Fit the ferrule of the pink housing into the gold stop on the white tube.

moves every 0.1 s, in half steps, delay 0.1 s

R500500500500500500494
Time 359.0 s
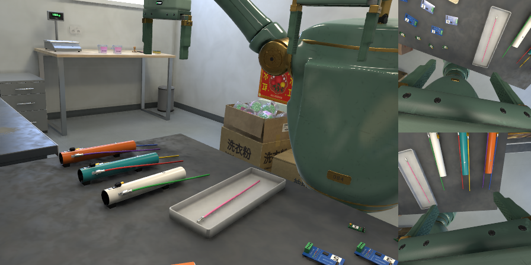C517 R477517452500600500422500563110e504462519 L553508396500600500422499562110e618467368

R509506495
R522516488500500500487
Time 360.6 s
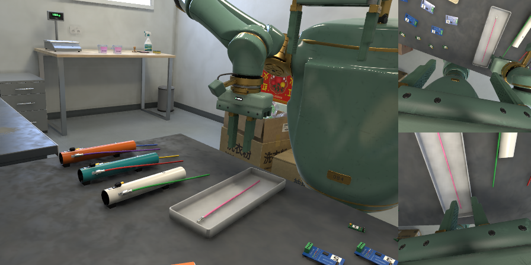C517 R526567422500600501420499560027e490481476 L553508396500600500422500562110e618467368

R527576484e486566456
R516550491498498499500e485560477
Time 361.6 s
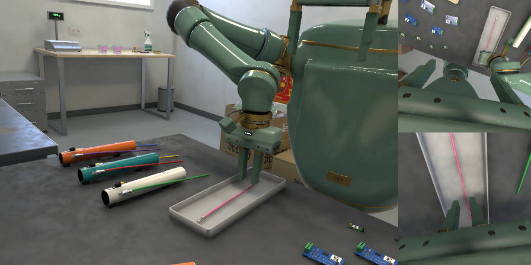C517 R529581420500600500420500560015e488493468 L553508396500600500422499562110e618467368

R499524502500500500500
R500522500e495522497
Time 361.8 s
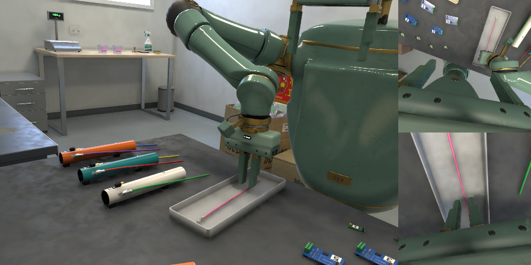C517 R529583420500600500420500560015e488495468 L553508396500600500422500562110e618467368

R500516500
R501508502
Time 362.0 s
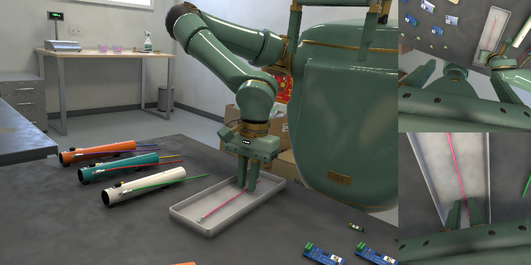C517 R529586420500600500420500560015e487497468 L553508396500600500422499562110e618467368

hold
hold
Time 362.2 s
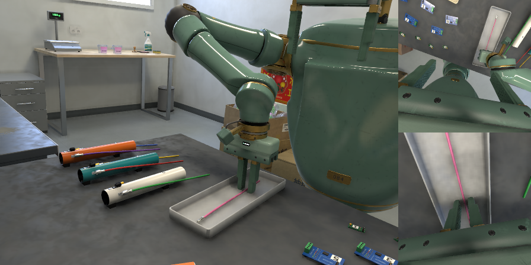C517 R529586420500600500420500560015e487497468 L553508396500600500422500562110e618467368

R500498500500500500484
hold
hold
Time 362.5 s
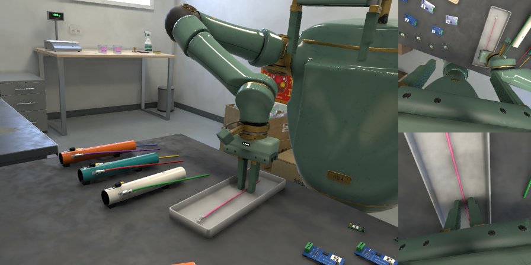C517 R529586420500600500420500560003e487497468 L553508396500600500422500562110e618467368

hold
hold
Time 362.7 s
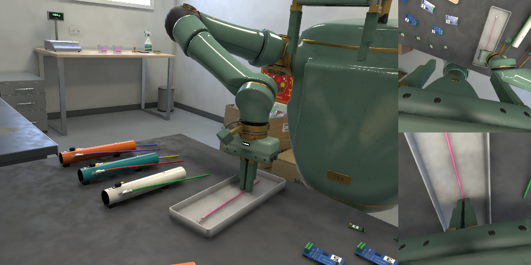C517 R529586420500600500420500560003e487497468 L553508396500600500422499562110e618467368

hold
hold
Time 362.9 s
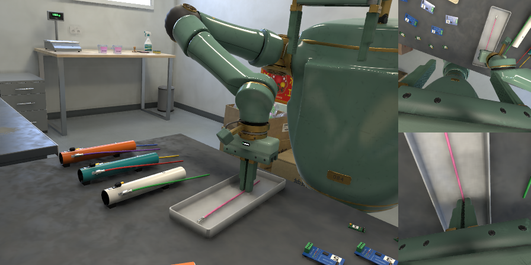C517 R529586420500600500420500560003e487497468 L553508396500600500422499562110e618467368

hold
R500486500498502501500
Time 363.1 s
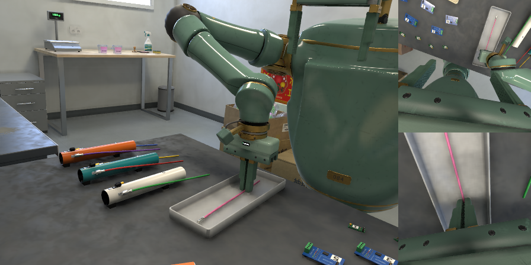C517 R529586420500600500420500560003e487497468 L553508396500600500422499562110e618467368

R497466503497502503500
R493440504495504504500e499460527
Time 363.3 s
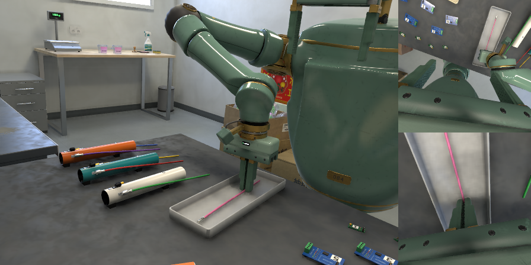C517 R529584420500600499421500561003e487495469 L553508396500600500422499562110e618467368

R486424508495506505500e502454537
R465426522493508506500e493460566
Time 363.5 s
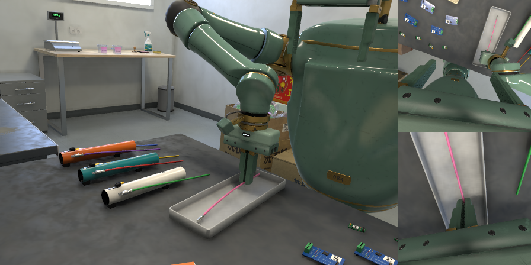C517 R527575421498600497422500562003e487490473 L553508396500600500422499562110e618467368

R444440536492506508500e487472589
R429464551494506508500e483494602
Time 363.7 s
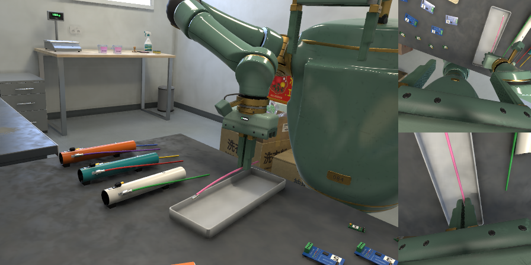C517 R524569423496600494423501564003e486487482 L553508396500600500422499562110e618467368

R420480555494506508500e484516608
R416496556495506505500
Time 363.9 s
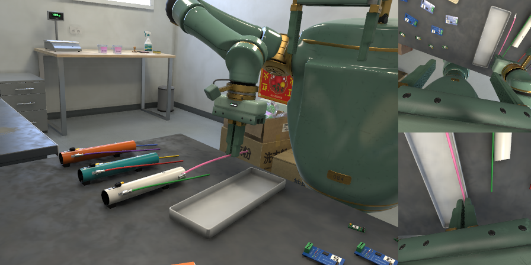C517 R516566428493599492424500565003e484488494 L553508396500600500422499562110e618467368

R416508556495506505500
R425520550495506505500
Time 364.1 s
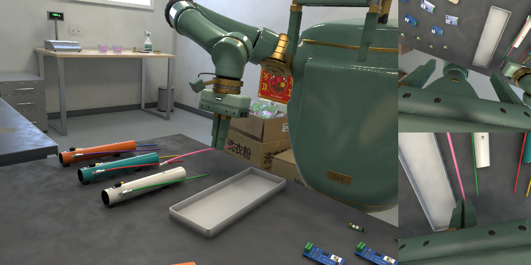C517 R507566434492599490426501567003e483492506 L553508396500600500422499562110e618467368

R436532540495504505500
R457546524
